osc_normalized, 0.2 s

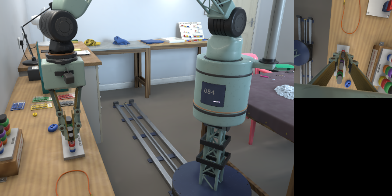R 847 -226 87, 0 0 -100, 82 -57 0, 15. Base. Camera 1313 403 485, -77 -53 -35, -57 82 0

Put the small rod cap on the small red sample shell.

[-0.001, 0.001, -0.034, 0.000, 0.000, 0.000, 0.90, 0.000, 0.000, 0.000]
